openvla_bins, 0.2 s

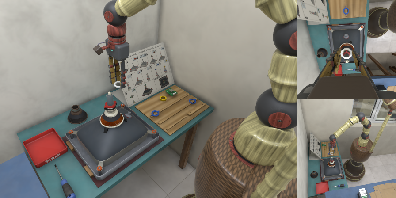R -126 -77 870, -5 77 64, 66 51 -56, 41. Base. Camera 834, 5 -77 -63

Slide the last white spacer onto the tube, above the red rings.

108 138 113 128 127 127 62 128 128 128
